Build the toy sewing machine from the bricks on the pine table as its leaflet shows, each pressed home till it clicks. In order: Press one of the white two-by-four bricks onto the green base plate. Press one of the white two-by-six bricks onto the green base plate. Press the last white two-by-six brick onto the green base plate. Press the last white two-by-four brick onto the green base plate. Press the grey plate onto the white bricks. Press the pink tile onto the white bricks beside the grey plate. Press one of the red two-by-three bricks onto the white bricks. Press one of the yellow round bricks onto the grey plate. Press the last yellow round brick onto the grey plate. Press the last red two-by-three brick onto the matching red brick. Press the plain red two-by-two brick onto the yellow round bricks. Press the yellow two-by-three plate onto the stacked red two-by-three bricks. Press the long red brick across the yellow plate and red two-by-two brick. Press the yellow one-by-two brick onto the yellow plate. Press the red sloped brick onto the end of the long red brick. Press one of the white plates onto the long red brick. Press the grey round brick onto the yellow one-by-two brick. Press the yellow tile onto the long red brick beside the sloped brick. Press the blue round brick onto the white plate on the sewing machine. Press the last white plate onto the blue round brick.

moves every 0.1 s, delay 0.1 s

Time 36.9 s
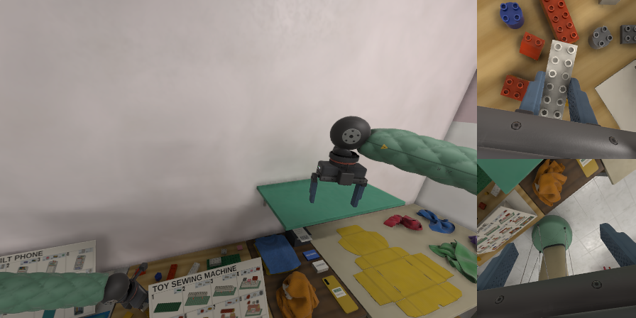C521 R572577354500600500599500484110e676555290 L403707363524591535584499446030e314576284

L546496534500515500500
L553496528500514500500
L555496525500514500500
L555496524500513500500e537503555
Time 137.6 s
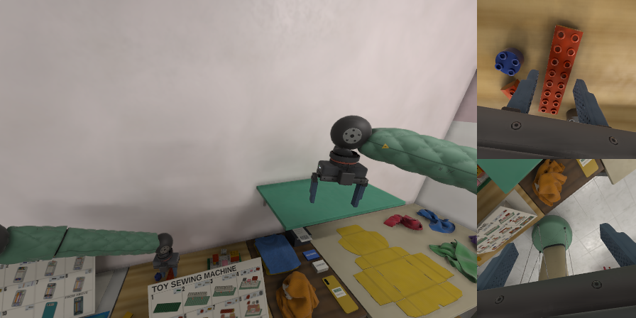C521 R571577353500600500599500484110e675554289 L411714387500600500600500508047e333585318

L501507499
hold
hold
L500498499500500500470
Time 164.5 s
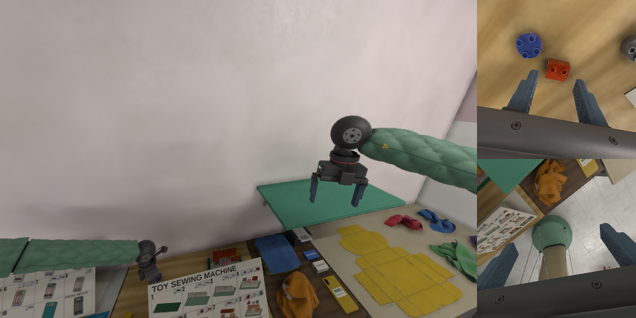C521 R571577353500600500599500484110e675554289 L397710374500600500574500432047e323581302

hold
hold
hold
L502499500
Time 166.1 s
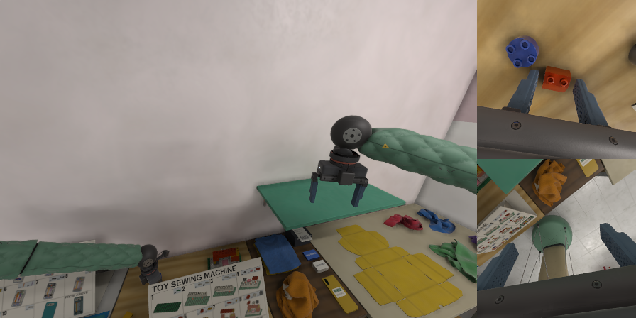C521 R571577353500600500599500484110e675554289 L398717374500600500574500433047e325584305

hold
L501498499500500501470
hold
hold
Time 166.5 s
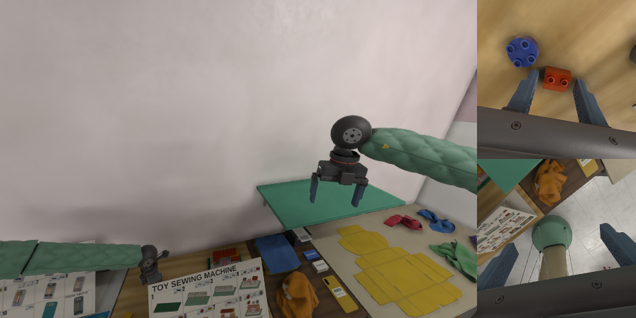C521 R571577353500600500599500484110e675554289 L398717375500600500574500433041e325585305

hold
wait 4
L500498498
hold
hold
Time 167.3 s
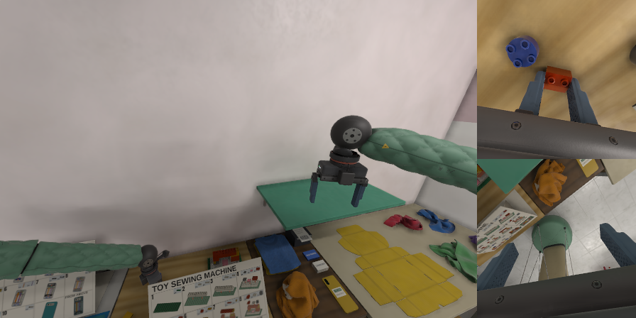C521 R571577353500600500599500484110e675554289 L398717374500600500574500433030e325584305

hold
L501490499
L502480499
L507466502500502500500
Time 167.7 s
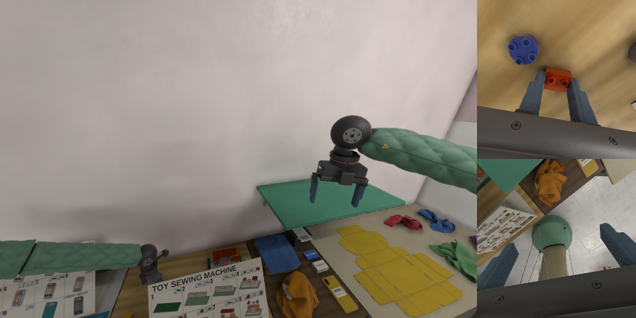C521 R571577353500600500599500484110e675554289 L398715374500600500574500433030e324584304

L515456505500504500500e500486504
L529458510500507500500
L542466517500511500500
L551478522499513500500
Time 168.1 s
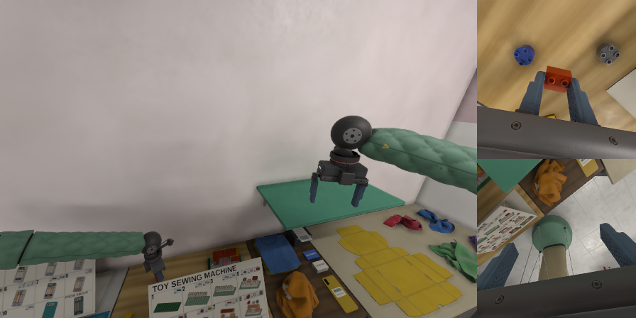C521 R572577353500600500599500484110e676555290 L407699378500600501569500427030e324579305

L554487523499514500500
L555491522500514500500e536508546
L554491521501514500500e538506545
L556490522501514500500e541506545
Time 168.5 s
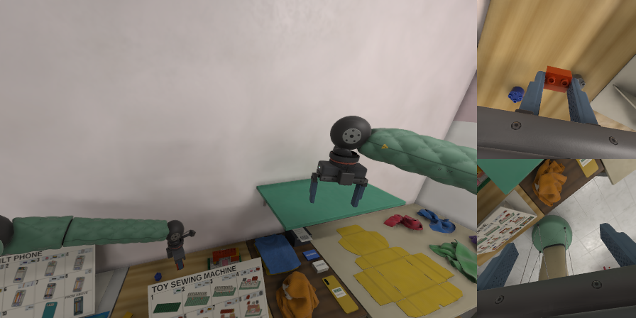C521 R571577353500600500599500484110e675555289 L429694388500600499552500415030e334581320

L555490522501514500500e544506544
L555490522500514500500e544504541
L552492521500513500500e545506538
L545496518500511500500e540507531
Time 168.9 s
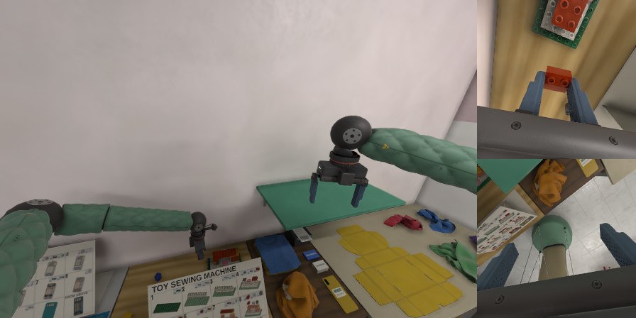C521 R571577353500600500599500484110e675554289 L452690398500600500533500406030e351582338

L536499514501509500500e535507525
L523504509501506499500
L513507505500504499500
L505505501
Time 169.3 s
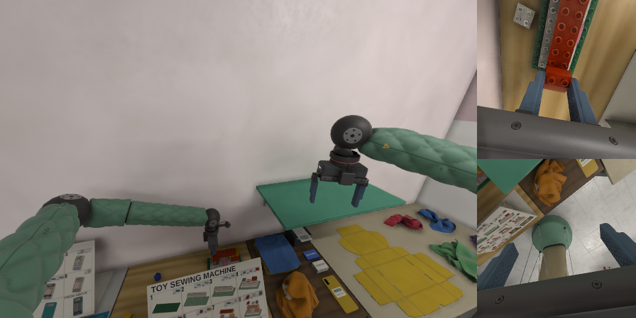C521 R571577353500600500599500484110e674554289 L465691404500600500521500402030e363584347

hold
hold
hold
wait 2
L501501499
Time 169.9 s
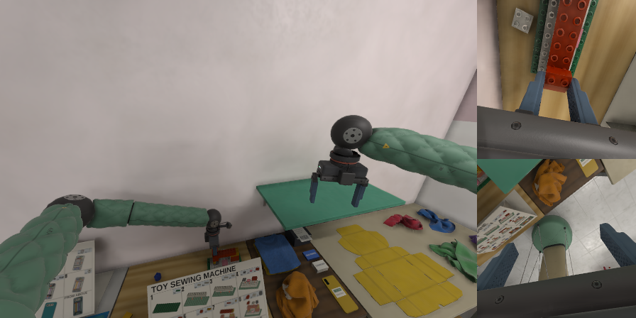C521 R571577353500600500599500484110e675554289 L467692404500600500520500402030e365585348

L501502499500499500500
L501501499
L500500499
L500500499
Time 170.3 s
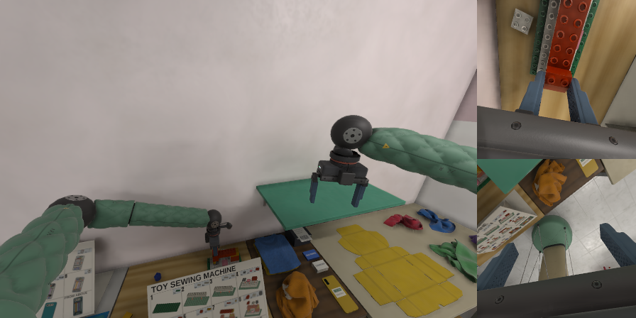C521 R571577353500600500599500484110e675554289 L467693404500600500521500402030e365586348

L499501499
L500503499
L500505499
L500507499
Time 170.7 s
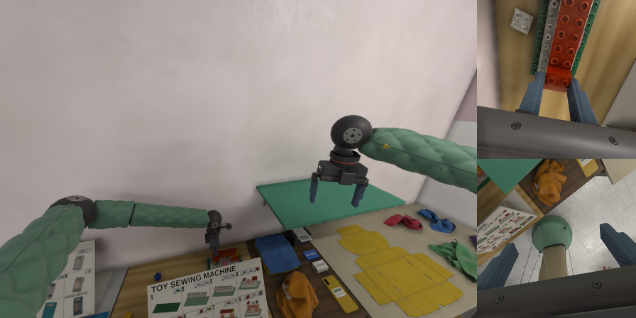C521 R571577353500600500599500484110e675554289 L467694405500600500521500402030e366586349

L500510499
hold
L499508498500500500500
hold
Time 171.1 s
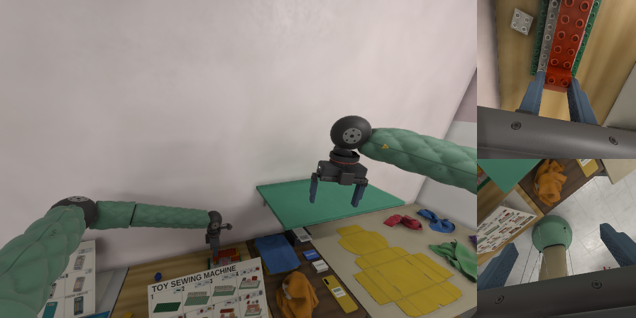C521 R571577353500600500599500484110e675555290 L467695406500600500521500402030e366587350

hold
L499503498
L499500498
L500499498
L500499498500500500510
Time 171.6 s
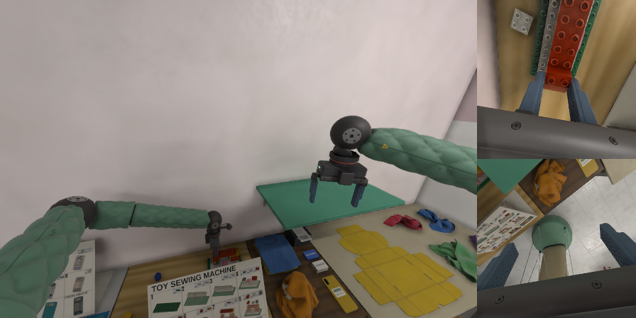C521 R571577353500600500599500484110e675554289 L467695405500600500521500402030e366587349

L499499498500500500506
hold
hold
L500497499
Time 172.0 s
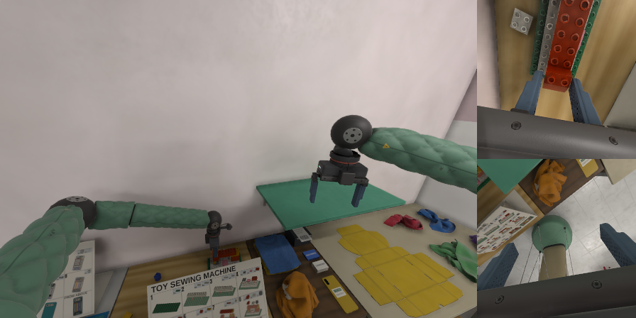C521 R571577353500600500599500484110e675554289 L467695405500600500521500402036e365587348

L500490499
L498483498e503494503
L488481492500501500500e493490497
L475482486500503500511
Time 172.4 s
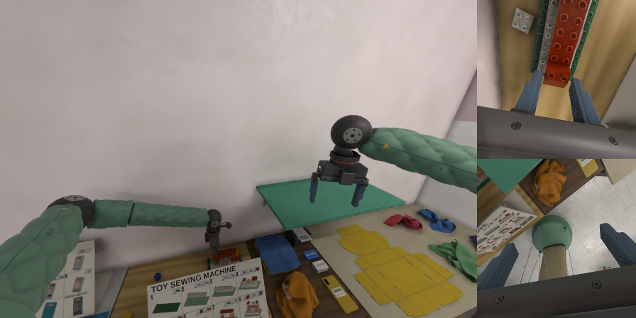C521 R571577353500600500599500484110e675554289 L467692404500600500521500402036e365585348

L461490478500504500500
L451498474500505500500
L447503472500505500500e465496470
L447504471500505500500e466495468
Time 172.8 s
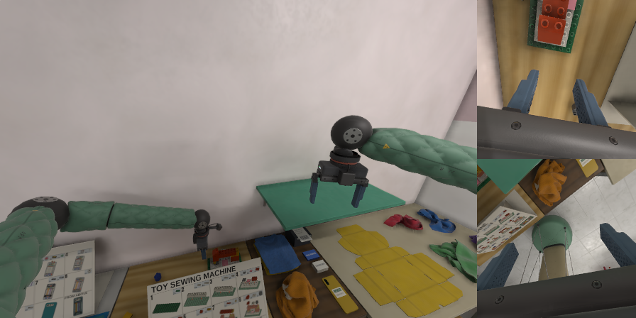C521 R571577353500600500599500484110e675554289 L451688396500600500516500401047e350581338

L447504471500505500500e467495466
L448503472500505500500
L449503472500506500500
L448503470500506501500
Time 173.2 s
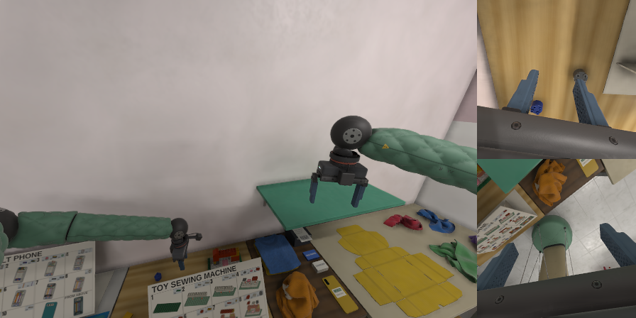C521 R571577353500600500599500484110e675554289 L429690384500600501508500400047e334578321

L449503469499505501500
L451503467499505500500
L455503463500506500500
L460503456500506500500
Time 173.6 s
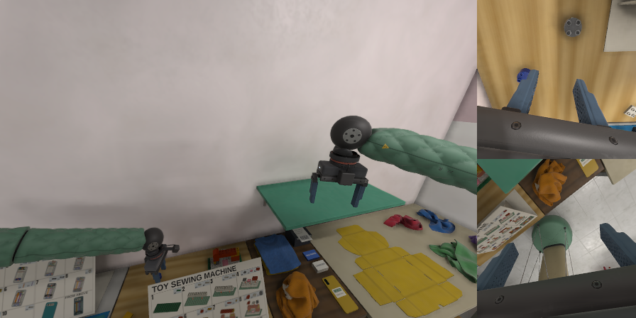C521 R571577353500600500599500484110e675555289 L407692371500600500500500400047e321576300

L469503451500505500500
L475503446500505501500
L483503444500506501500
L486504441500506500500
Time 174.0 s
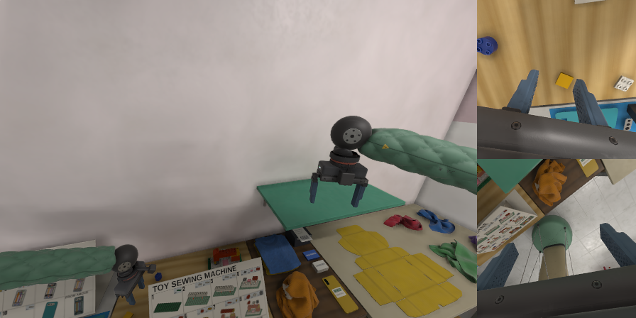C521 R572577354500600500599500484110e676555290 L393694351500600500491500400047e312572279

L487503442500505500500
L488504443500505500500
L490508450500504500500e495494471
L492514459499504500500e498498482
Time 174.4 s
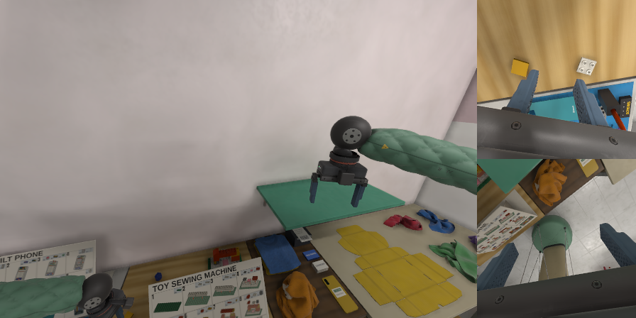C521 R572577354500600500599500484110e676555290 L387696326500600501483501402047e307567260

L495521474
L498526486
L500526495
L500519498
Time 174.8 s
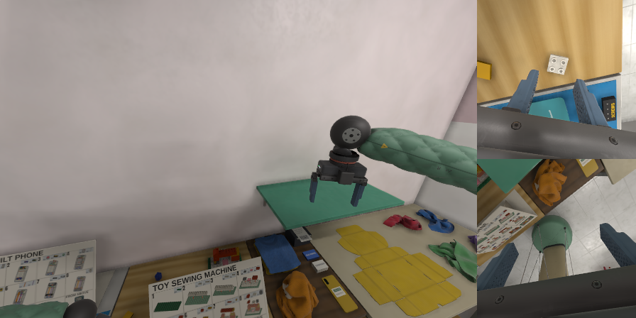C521 R572577355500600500599500484110e675555291 L384705315500600500479500402047e307567258

L501509498
L500501498
hold
hold
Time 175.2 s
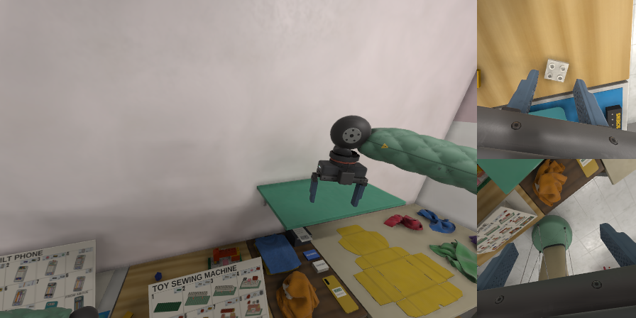C521 R572577354500600500599500484110e676555290 L384710313500600500479500402047e308569261

L501502499
L501508500
L501513500
L501516500
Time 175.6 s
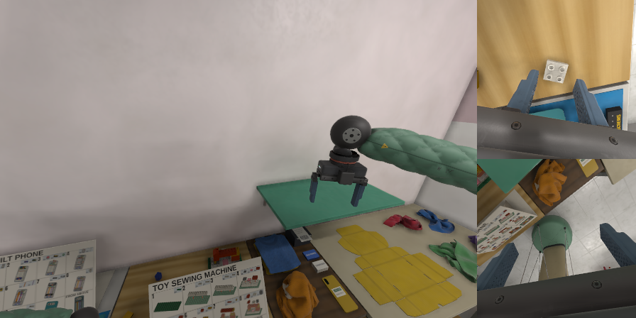C521 R572577354500600500599500484110e675555291 L384712314500600500479500402047e308570264

L500514499
L501509498
L501504498
hold
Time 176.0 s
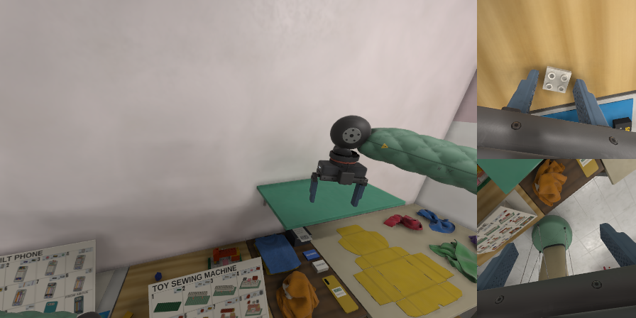C521 R572577354500600500599500484110e676555290 L384718313500600500479500402047e309572268

hold
L501498499501500500470
hold
L500499499
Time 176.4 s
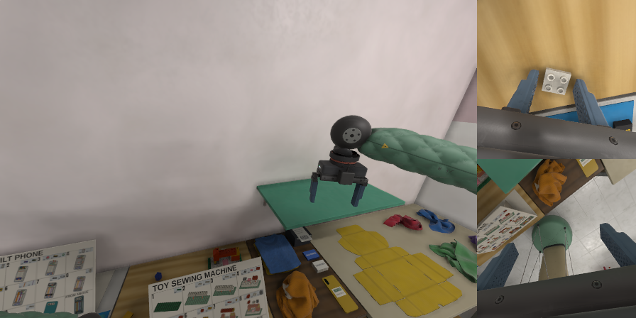C521 R572577354500600500599500484110e676555290 L384719314500600500479500402047e309573268

hold
hold
hold
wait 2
L502497507
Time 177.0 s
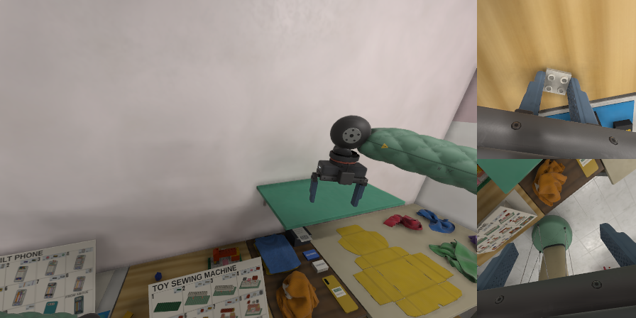C521 R572577354500600500599500484110e675555290 L384719314500600500479500402030e309572268

L505494517500499500500
L508491531500497500500
L511487545500496500500
L513485552500496501500
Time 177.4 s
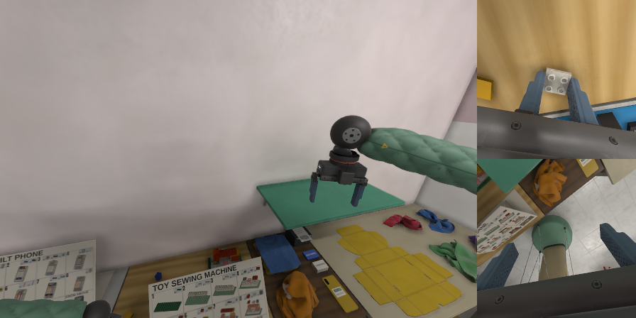C521 R572577354500600500599500484110e676555290 L386716324500600500482500402030e310574272

L514484555500496501500
L514484555500495500500e513506536
L516483555501495500500e515505538
L521483552501495500500e518506541
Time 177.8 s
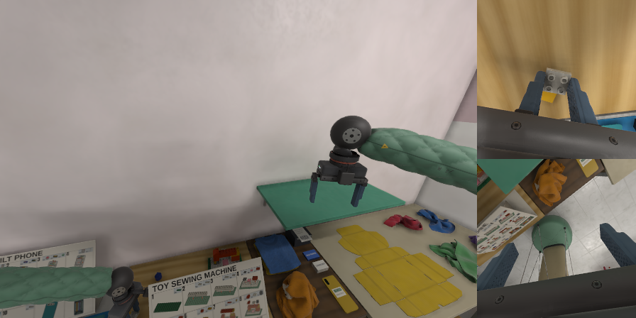C521 R572577354500600500599500484110e675555290 L391710348500600500489500401030e314577283

L527484549500495500500
L535483544500495500500
L542483538501495500500
L548483533501496500500e528508546
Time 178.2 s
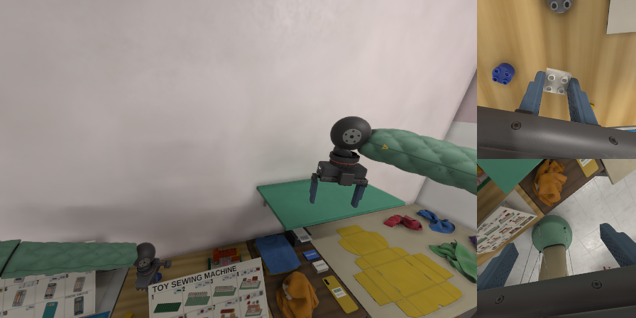C521 R572578354500600500599500484110e676555289 L404704369500600500496500400030e321579299

L551483527500496500500e531507547
L553484524500495500500e533507546
L553484523501495500500e533506543
L552484522500496500500
